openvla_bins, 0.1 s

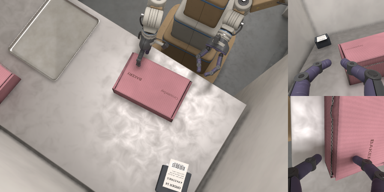R -2 -166 1330, -14 51 85, -44 74 -51, 62, tips 0 -37 146, 0 41 146. L 240 -100 1254, -50 87 7, -81 -49 31, 17, tips 0 17 146, 0 -17 147. Base. Camera 1360, -1 -22 -98

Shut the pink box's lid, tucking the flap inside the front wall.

128 128 133 128 128 128 91 128 128 128 128 127 128 128 128 128 128 128 128 36 128 128 128 128 128 128 128 128 128
